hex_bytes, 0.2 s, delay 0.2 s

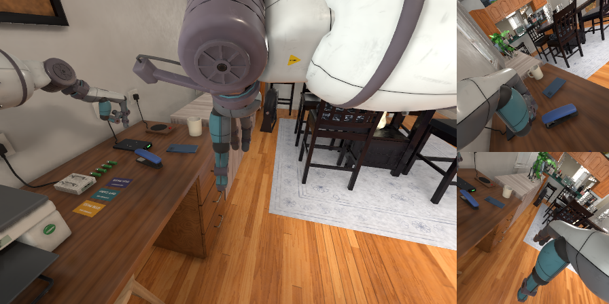R 7 217 337, 0 100 0, 26 0 97, 119, tips 21 -14 152, 30 130 154, 6 130 155. L -418 295 722, 12 99 11, -46 15 -88, 0, tips 30 -54 100, 26 -59 154, 8 -54 93. Camera 494, 0 51 86, 100 0 0

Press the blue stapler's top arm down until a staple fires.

8018008008008008000008008008008008008008008008007D27AB91681A80683EFFF800800800800800800800800800
